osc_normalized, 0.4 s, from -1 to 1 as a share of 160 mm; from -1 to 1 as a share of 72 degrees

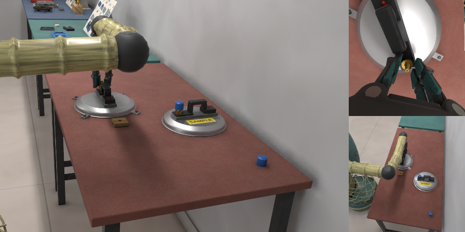R 674 145 77, 0 0 -100, -72 69 0, 33. Camera 130 -1344 605, 48 79 -39, 87 -49 7

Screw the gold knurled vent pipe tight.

[0.000, 0.006, -0.025, 0.000, 0.000, 0.147, 0.41]
